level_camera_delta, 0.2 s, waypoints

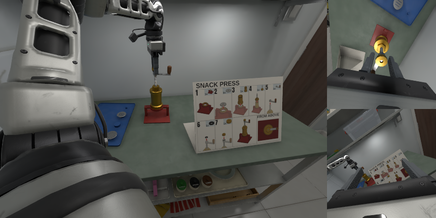R 361 15 54, 5 7 100, 95 31 -7, 110. L -39 173 551, 0 100 0, -23 0 97, 39. Base. Head 50 36. Camera 1233, 0 59 81, 100 0 0

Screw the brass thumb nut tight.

L500500500500501500482 E499500
